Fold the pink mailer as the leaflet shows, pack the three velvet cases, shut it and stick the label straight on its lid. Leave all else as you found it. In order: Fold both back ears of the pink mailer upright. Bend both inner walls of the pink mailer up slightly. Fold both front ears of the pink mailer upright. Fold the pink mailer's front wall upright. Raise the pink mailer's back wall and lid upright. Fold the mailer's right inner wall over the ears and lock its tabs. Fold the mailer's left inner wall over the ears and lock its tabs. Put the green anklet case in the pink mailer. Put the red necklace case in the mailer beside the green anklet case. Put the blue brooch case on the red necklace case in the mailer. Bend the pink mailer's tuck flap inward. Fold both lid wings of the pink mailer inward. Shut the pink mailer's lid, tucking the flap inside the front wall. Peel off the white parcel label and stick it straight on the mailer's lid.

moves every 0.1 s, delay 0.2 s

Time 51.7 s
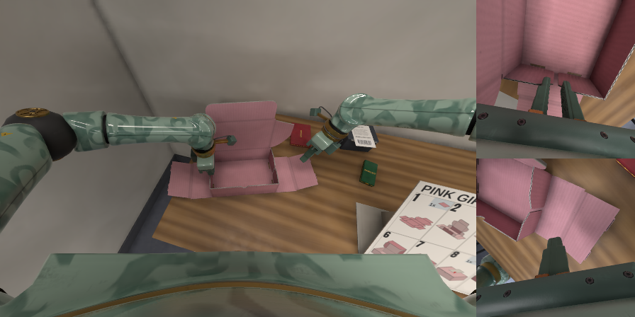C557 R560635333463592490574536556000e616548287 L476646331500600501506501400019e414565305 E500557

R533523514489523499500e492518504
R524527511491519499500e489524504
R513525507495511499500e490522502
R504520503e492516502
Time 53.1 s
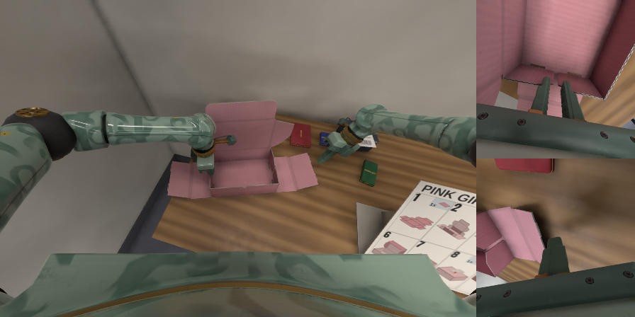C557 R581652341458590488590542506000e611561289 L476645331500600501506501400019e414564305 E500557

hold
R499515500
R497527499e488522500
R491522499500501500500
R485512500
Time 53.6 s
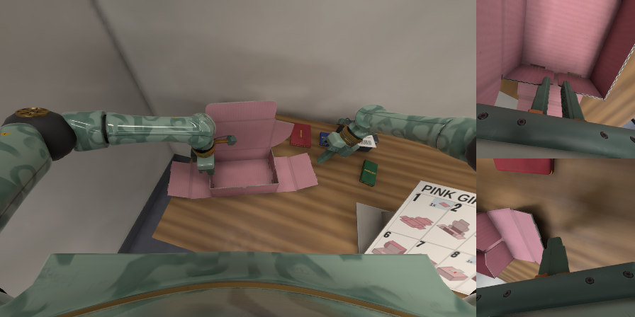C557 R581654341458590488590542506000e609563289 L476645331500600501506501400019e414564305 E500557

R479504500
R474499499
R474490499501500500500
R471482499502501501500
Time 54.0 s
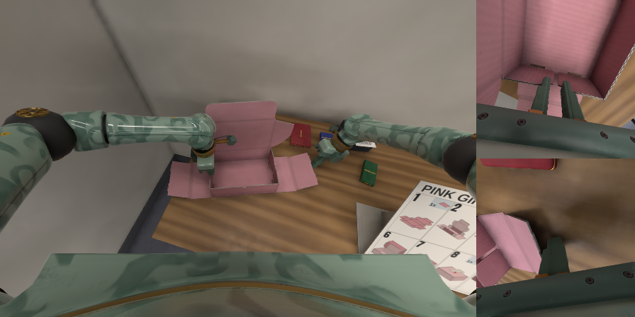C557 R574660341458590489590542505000e606567290 L476646331500600501506501400019e414564305 E500557

R471478498505502501500
R475474497508503500515
R482471497509504496500e516469496
R484468498510504492539
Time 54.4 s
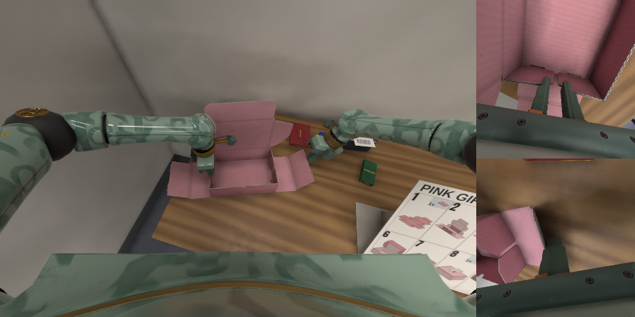C557 R565652341458591495590542505000e611561289 L476646331500600501506501400019e414565305 E500557

R483469499510503487500
R481471500510502484518
R477475500511502484500e487480513
R472480500513502485500e482491515
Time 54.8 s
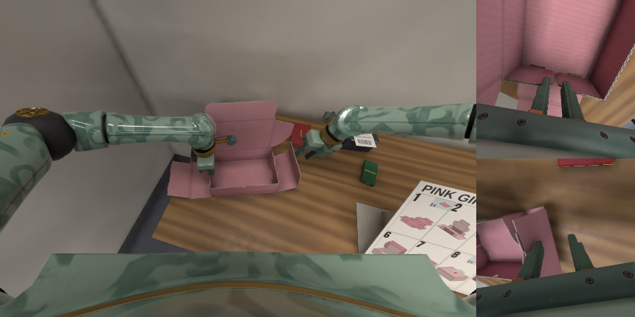C557 R558639339470595511595530506040e615546289 L476645331500600501506501400019e414564305 E500557

R465487500516501487500e472497521
R460495500518501489500e467505523
R465506500519501494500e471519517
R473515500517500499500e480528509
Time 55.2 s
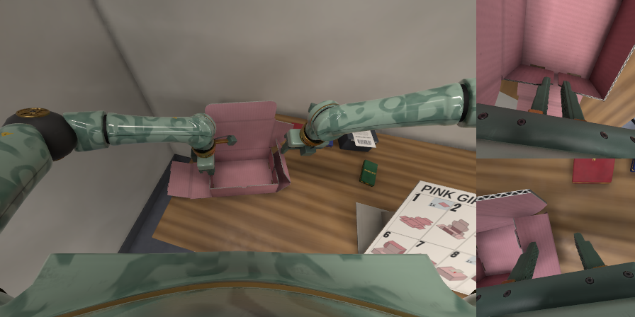C557 R546630339492595531600506506058e607540296 L476646331500600501506501400019e414565305 E500557

R482522499510500501500e485526505
R489524500
R495516501
hold
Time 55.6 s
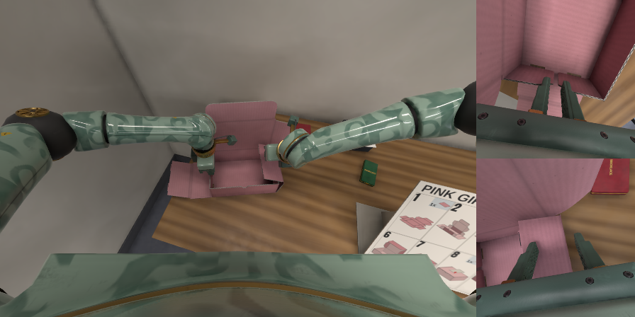C557 R534635338497585552600501506058e597549302 L476645331500600501506501400019e414564305 E500557

hold
hold
R499511501 L497511499
R497518501500500500496 L497510499
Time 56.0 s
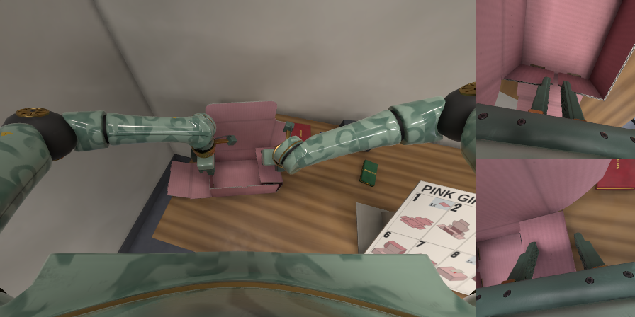C557 R533638338497585553600500506058e595552302 L477646331500600501506501400019e414564305 E500557

R495515500
R493508500500500500492
R496510500
R500515501499499499496
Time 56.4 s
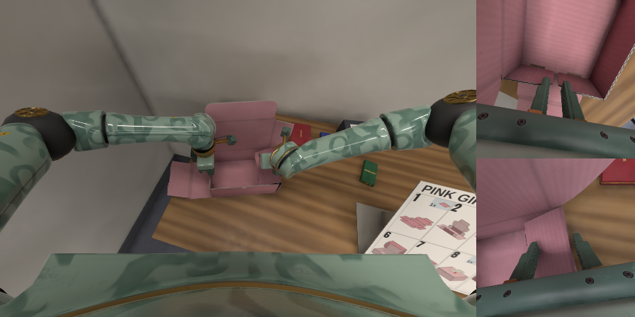C557 R531644338497585553600501505046e593557302 L476645331500600501506501400019e414564305 E500557

R503518501
R505518501500500500491
R506517501e499508498
R506515501500500500490
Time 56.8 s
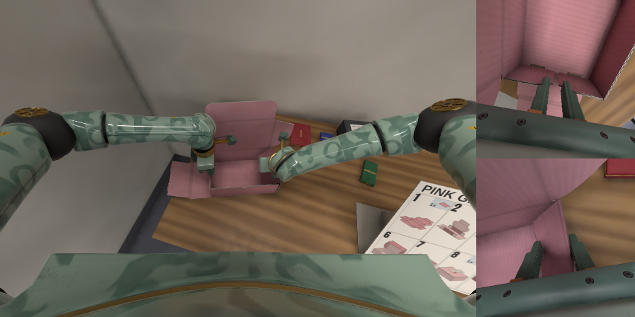C557 R532650338497585553600500506035e592560302 L476645331500600501506501400020e414564305 E500557

R506512501500500500488
R507512501499500499490
R506511502499500499491
R503510501
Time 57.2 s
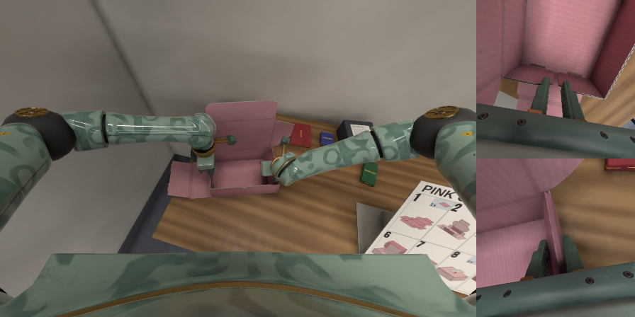C557 R534655338496585553600501506019e592563301 L476645331500600501506501400020e414564305 E500557

R503510501
R503511501
hold
hold
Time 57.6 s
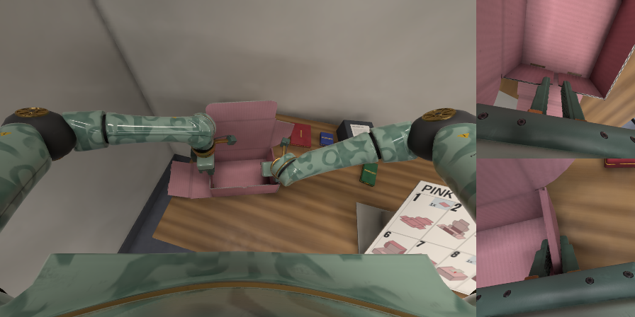C557 R534656338497585552600500506016e592564301 L476645331500600502506502400020e414564305 E500557

R502509502
hold
hold
R503511503 L499508499
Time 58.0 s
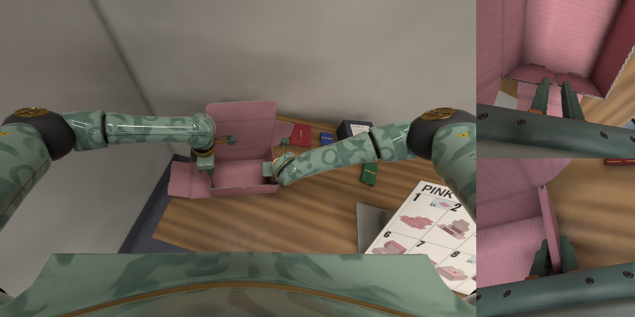C557 R534657338497586551600500506016e591564301 L476645331500600502506502400020e414564305 E500557

R504514503 L499505499
R504514503
R504513503503500500492
R504513503503500500492
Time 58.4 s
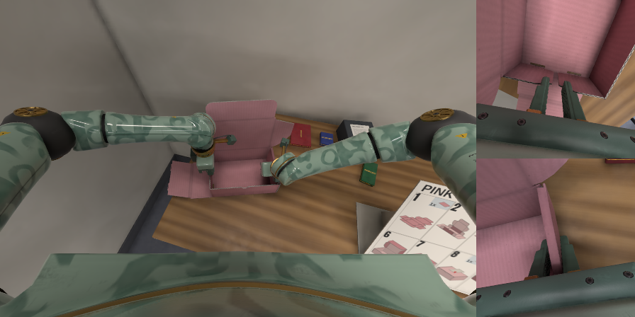C557 R534657338497586550600500506017e591564301 L476645331500600502506501400021e414564305 E500557

R504514503503500500492
R504514503503499500492
hold
hold
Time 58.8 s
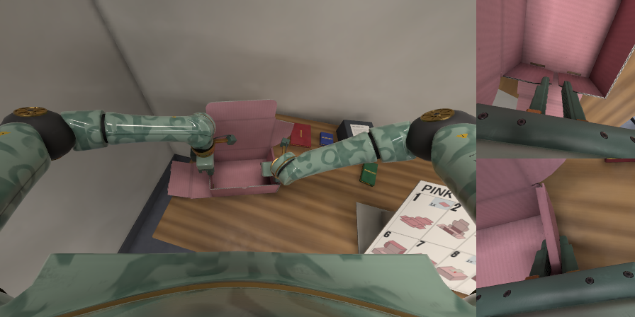C557 R534657338497586550600501505015e592564301 L476645331500600502506502400022e414564305 E500557

hold
R504514503503499500507
R505515503
hold
R506515504
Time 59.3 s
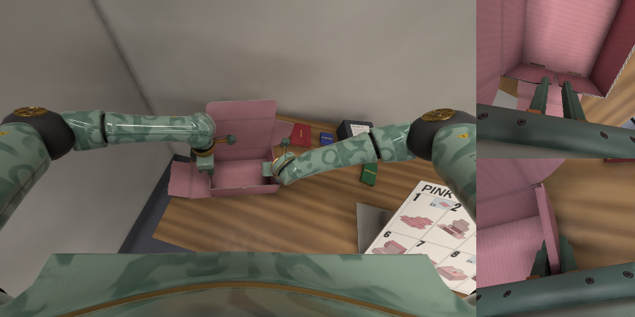C557 R535657338497587550600501505014e592564301 L476645331500600501506501400022e414564305 E500557

L500506500
hold
R506515504504499500500
hold
hold
R505515504504499500490
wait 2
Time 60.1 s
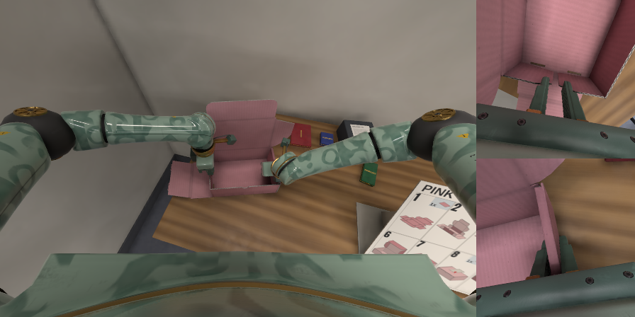C557 R535658338497587550600501505014e592564301 L476645331500600501506501400022e414564305 E500557

hold
hold
hold
hold
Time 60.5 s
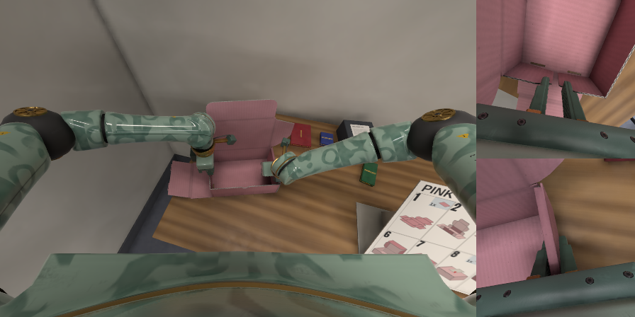C557 R535658338497587550600501505012e592564301 L476645331500600501506501400022e414564305 E500557

hold
hold
hold
R504515503504499500514
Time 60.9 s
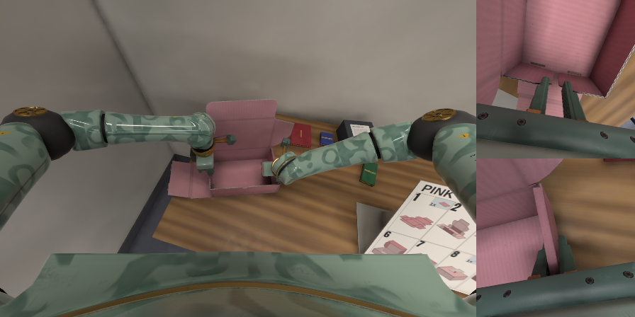C557 R535658338497587550600501505011e592564301 L476645331500600501506501400022e414564305 E500557

R505515504
R505514504504499500486e504517491
R506514504e505519490
hold
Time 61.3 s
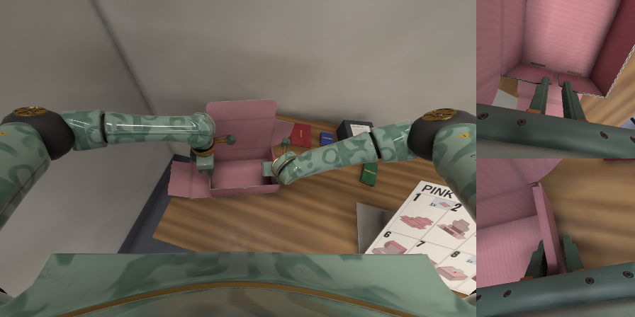C557 R535658338497587549600501505025e592564301 L476645331500600501506501400022e414564305 E500557

hold
hold
R505510504
R505506503
R504504503
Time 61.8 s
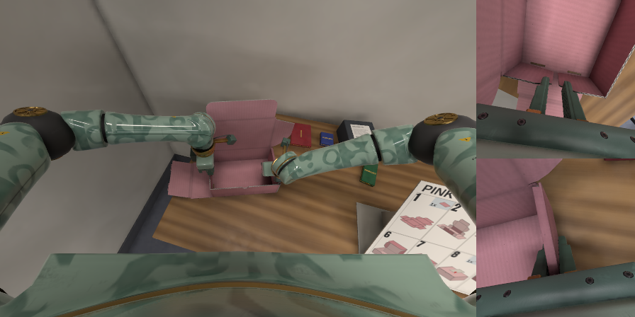C557 R535658338497587549600500505011e593565299 L476645331500600501506501400022e414564305 E500557

R504503503505499500500
hold
R504504502504499500489
hold
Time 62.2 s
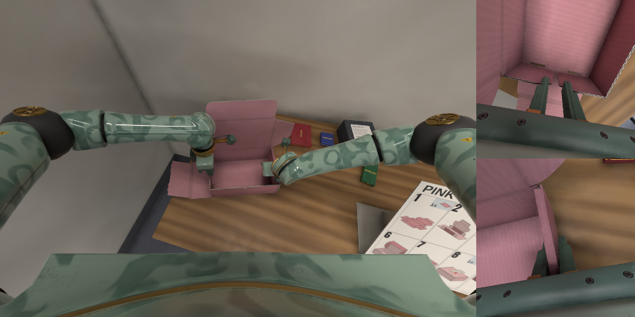C557 R535657338497586550600500505011e594565299 L476645330500600501506501400022e414564305 E500557

hold
R504505502503500500500
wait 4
R504508502
R504510502
R504512503
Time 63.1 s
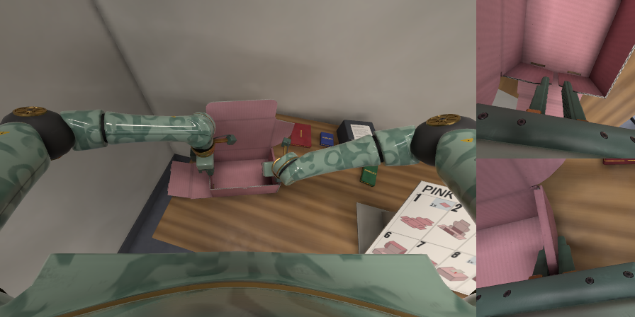C557 R535657338497586551600500506009e594566298 L476645330500600501506501400022e414564305 E500557

R505514503
R505515503
R505515503503500500514
R505516503
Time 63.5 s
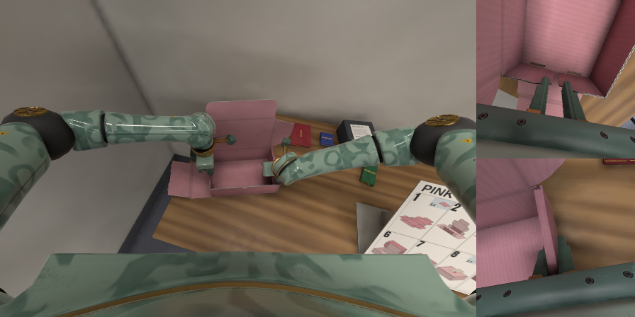C557 R535657338497586551600500506009e594566299 L476645331500600501506501400022e414564305 E500557

R505515503503500500488
R505515503503500500500
hold
R505515504
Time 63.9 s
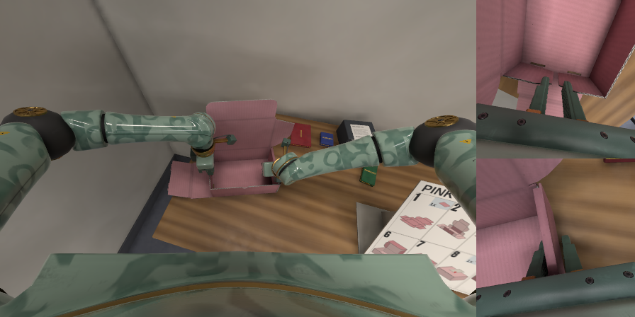C557 R535658338497587550600501506010e594566299 L476645331500600501506501400022e414564305 E500557

hold
hold
R504509504 L500501500
R504505504 L498494500499499500478
R503504504 L491484502499492498500
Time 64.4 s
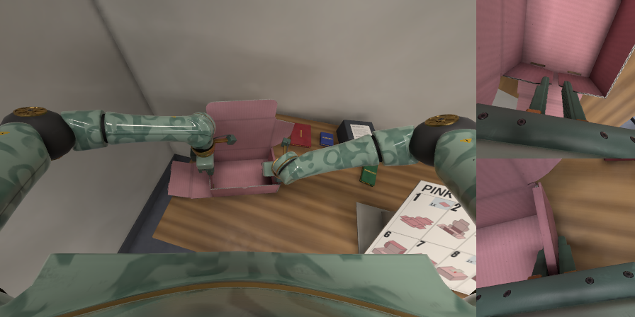C557 R535658338497587549600501506010e594566299 L476645331500600501506501400022e414564305 E500557

R503505504505500500496 L481477504498483495500
L472481503496476492500
L467489501495471491500e462489480
L465496499494469491500
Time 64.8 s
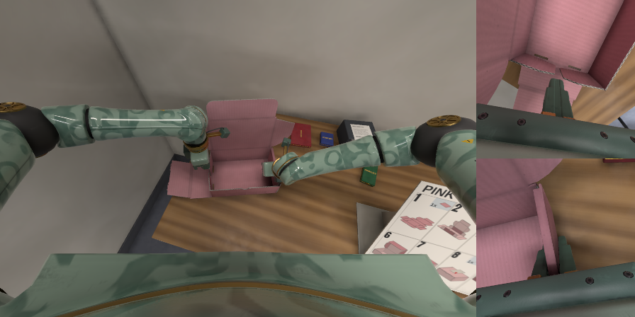C557 R535657337497587550600501506011e594566298 L472638331504600500519499402000e407560303 E500557

L464501498494469491500
R502506503503499500497 L464505498495469491500
L464507499495469491500
L465509500495469491500
